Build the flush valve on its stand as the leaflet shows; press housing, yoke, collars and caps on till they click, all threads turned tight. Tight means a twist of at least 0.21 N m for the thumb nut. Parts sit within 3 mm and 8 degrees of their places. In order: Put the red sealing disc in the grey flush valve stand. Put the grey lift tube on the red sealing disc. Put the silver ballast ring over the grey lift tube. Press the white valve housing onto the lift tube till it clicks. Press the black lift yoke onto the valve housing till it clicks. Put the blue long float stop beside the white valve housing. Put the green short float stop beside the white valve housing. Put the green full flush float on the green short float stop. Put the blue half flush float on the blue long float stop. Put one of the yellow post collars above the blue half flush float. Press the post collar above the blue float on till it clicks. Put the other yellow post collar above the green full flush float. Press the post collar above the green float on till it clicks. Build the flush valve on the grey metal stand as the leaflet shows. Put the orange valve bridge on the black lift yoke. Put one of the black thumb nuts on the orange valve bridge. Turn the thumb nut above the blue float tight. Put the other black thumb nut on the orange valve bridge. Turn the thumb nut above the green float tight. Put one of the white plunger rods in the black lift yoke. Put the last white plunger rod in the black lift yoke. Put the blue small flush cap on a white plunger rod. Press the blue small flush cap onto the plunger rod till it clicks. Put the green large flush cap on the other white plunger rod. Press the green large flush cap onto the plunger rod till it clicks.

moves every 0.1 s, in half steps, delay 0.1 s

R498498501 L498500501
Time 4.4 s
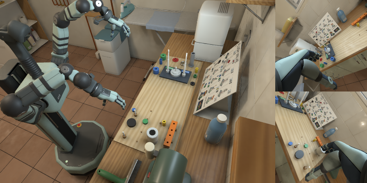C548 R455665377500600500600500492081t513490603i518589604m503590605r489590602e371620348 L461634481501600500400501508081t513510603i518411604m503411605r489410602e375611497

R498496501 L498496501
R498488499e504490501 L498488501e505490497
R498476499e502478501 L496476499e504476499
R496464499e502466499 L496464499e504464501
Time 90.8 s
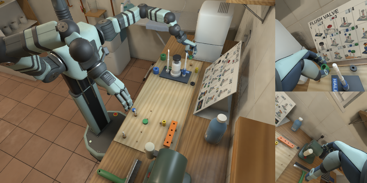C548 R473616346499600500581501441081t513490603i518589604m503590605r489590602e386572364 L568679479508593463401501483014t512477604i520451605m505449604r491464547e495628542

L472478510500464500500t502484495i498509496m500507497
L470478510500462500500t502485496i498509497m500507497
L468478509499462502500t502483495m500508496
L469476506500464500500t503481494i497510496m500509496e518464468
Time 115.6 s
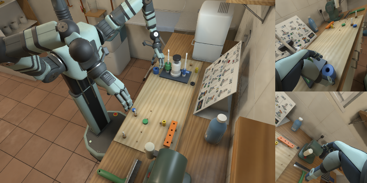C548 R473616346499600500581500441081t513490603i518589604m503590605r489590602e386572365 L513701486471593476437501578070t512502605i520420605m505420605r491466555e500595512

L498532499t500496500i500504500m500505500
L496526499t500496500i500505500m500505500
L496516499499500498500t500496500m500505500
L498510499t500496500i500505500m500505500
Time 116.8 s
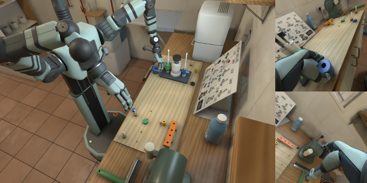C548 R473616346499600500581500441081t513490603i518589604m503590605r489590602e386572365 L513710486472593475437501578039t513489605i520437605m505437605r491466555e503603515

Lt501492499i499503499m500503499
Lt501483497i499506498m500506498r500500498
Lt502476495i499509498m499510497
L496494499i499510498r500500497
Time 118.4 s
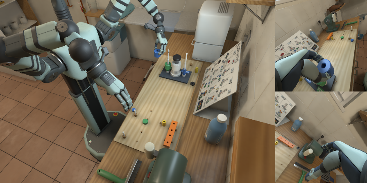C548 R473616345499600500581500441081t513490603i518589604m503590605r489590602e386572364 L518664479469593479448502585035t512487604i520439606m505439605r491465548e481572502

L580456455500510500500
L589470460500508500500
L596482466498508499500
L596488472498508499500
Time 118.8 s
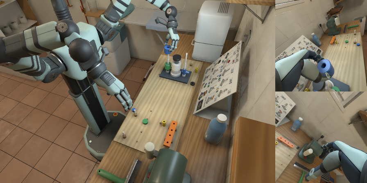C548 R473616345499600500581500441081t513490603i518589604m503590605r489590602e386572364 L534656471467593481454501589035t512487604i520439606m505439605r491464547e486576503

L592494483498508499500
L585500496499508498500
L566506509
L545508515
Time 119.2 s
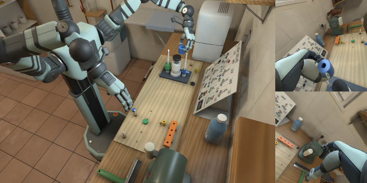C548 R473616346499600500581500441081t513490603i518589604m503590605r489590602e385572364 L556656468466592483460502592035t512487604i520439606m505439605r491464547e501597511

L521504513
hold
hold
hold
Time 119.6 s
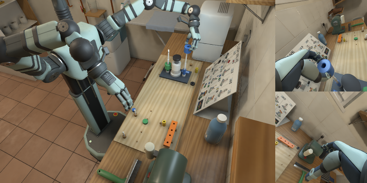C548 R473616346499600500581500441081t513490603i518589604m503590605r489590602e385572364 L561657470466593483460502592035t512487604i520439606m505439605r491464547e503602512

hold
hold
L496502501501502502500
L494506500
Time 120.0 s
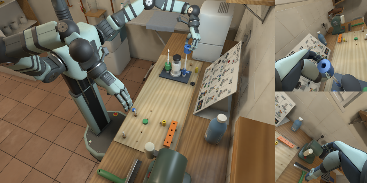C548 R473616346499600500581501441081t513490603i518589604m503590605r489590602e386572365 L560657470466593483460502592035t512487604i520439606m505439605r491464547e503602512

L494514500501500502500
L494522498
L496530499
L496538499t503478495i498512497r500499499
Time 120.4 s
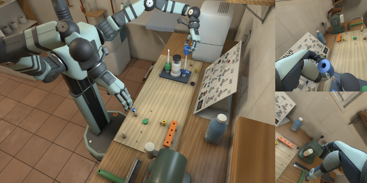C548 R473616346499600500581500441081t513490603i518589604m503590605r489590602e385572364 L560660470464592484460501592035t512487604i520439606m505439605r491464547e504604512

L496546501
L496548501
L496544499
L496536499
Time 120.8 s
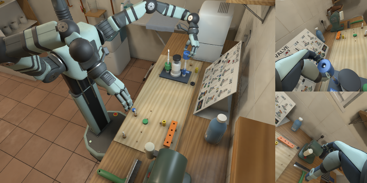C548 R473616346499600500581500441081t513490603i518589604m503590605r489590602e385572364 L560670470464592484460501592035t513487604i519439605m505439605r491464546e506608511

L496528499
L496522501
L494516500
L494510500
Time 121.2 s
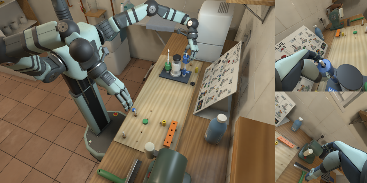C548 R473616346499600500581500441081t513490603i518589604m503590605r489590602e385572364 L560677470464592484460501592035t513487604i519439605m505440605r491464546e507611510

L496508499
L496508499
Lt501478495
hold
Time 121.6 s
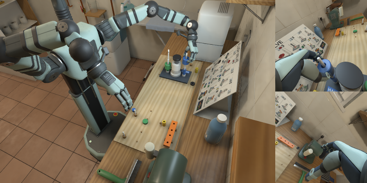C548 R473616346499600500581500441081t513490603i518589604m503590605r489590602e385572364 L560679470465592484460501592035t513487604i519439605m505440605r491464546e507613510

hold
hold
hold
L494496500
hold
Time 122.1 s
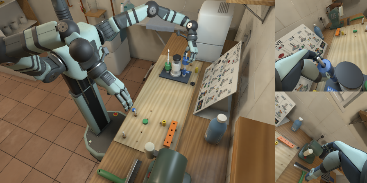C548 R473616346499600500581500441081t513490603i518589604m503590605r489590602e385572364 L560679470465592484460501592035t513487604i519439605m505439605r491464546e507613510

hold
Lt500478495
hold
L494500498
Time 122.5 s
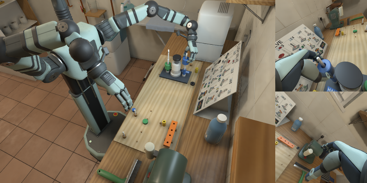C548 R473616346499600500581500441081t513490603i518589604m503590605r489590602e385572364 L560679470465592484460501592035t513487604i519439605m505439605r491464546e507612510

L494512498
L494526500
L496534501
L498536501
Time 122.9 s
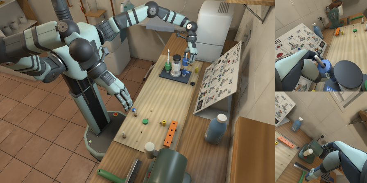C548 R473616346499600500581500441081t513490603i518589604m503590605r489590602e385572364 L560682470465592484460501592035t511487604i519439605m505439605r491464546e508614510

L496532499
L496526499
L496520499
L496518501
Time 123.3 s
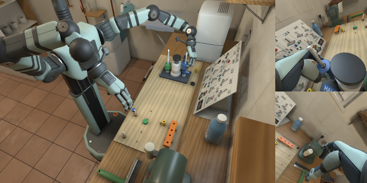C548 R473616346499600500581501441081t513490603i518589604m503590605r489590602e385572364 L560690470464592484460500592035t511487604i519439605m505439605r491464546e509619509

hold
L496502499
hold
hold
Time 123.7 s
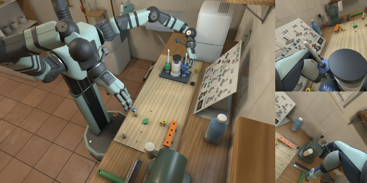C548 R473616346499600500581500441081t513490603i518589604m503590605r489590602e386572364 L560692470465592484460501592035t511487604i519440605m505439605r491464546e509620509

L496500501t502483497i499509498m500508497
L496498501t501494499i500503499m500503499
L496496501t500501500i500499500m500499500
hold
L503492503501498496500i500499500m500499500
L514488508505494491500t500501500i500499500m500499500
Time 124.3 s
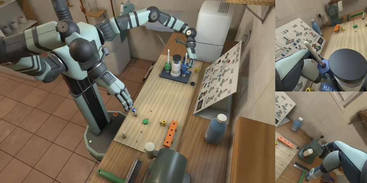C548 R473616346499600500581501441081t513490603i518589604m503590605r489590602e386572365 L560691470465592484460501592039t512490604i520438605m505438605r491464546e509620509

L527494514508490486500t500502500i500497500m500497500
L537502517509488482500t500505500i500491500m500492500r500501502
L546510522513484479500t501506500i500490500m500490500r500502505
L551516525514482475500t501504500r500502506
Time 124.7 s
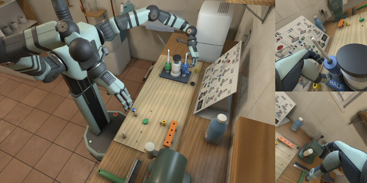C548 R473616346499600500581500441081t513490603i518589604m503590605r489590602e385572365 L566691473474596487454500589044t512491604i520435605m505435605r491464547e509618508

L555518527514482473500t501501500i500497500r500502506
L551520524514482475500r500501504
L541526518513484479500r500500503
L528528512511488483500
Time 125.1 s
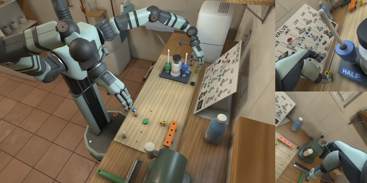C548 R473616346499600500581500441081t513490603i518589604m503590605r489590602e385572364 L579696479492600495443500582055t512494604i520427605m505427605r491466554e509618504

L510520507507492490500
hold
hold
hold
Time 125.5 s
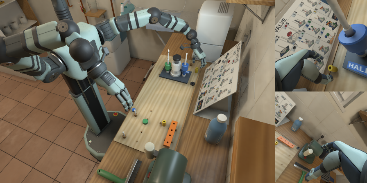C548 R473616346499600500581501441081t513490603i518589604m503590605r489590602e385572364 L583700481500600500438500578054t513494604i520427605m505427605r491466555e510619502

L496512499498500499500t500496500i500503500m500504500
L498526499t500494500i500504500m500505500
L498534499498500499500i500504500m500505500
L496530499t500495500i500505500m500505500
